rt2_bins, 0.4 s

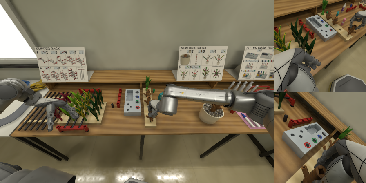R 549 11 128, 0 0 -100, 88 47 0, 20, tips 15 30 134, 26 68 136, 7 65 135, -11 45 63. L 319 429 254, -49 -50 -72, -87 18 46, 104, tips 9 10 133, 25 -112 135, 7 -113 135, -11 -113 131. Base. Camera 135 21 712, 71 16 -69, 22 -98 0

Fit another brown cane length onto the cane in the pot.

0 142 100 167 126 129 110 242 128 128 128 128 128 128 128 128 128 128 129 126 128 128 128 128 128 128 0 128 128 128 128 128 128 128 128 128 128 128 128 128 128 128
